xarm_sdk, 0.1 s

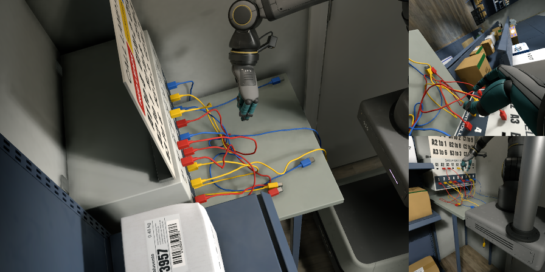R 491 -71 1087, 34 0 -94, 4 100 2, 15, tips 13 20 105, 13 58 105, 6 37 62. Base. Camera 574 484 1883, 2 -55 -84, -96 23 -17
arm.set_servo_cartesian([490.7, -71.1, 1087.2, 178.9, 19.7, 177.1])
arm.set_gripper_position(156)
arm.move_thumb(13.1, 20.0, 104.5)
arm.move_index(12.9, 57.9, 105.1)
arm.move_middle(5.5, 37.0, 61.6)
base.move(0.0, 0.0, 0.0)

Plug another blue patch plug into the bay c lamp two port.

arm.set_servo_cartesian([457.1, -96.0, 1035.7, 179.7, 16.0, 175.8])
arm.set_gripper_position(150)
arm.move_thumb(12.3, 19.3, 104.5)
arm.move_index(12.8, 57.8, 105.1)
arm.move_middle(5.5, 36.2, 62.2)
base.move(0.1, 0.0, 0.0)
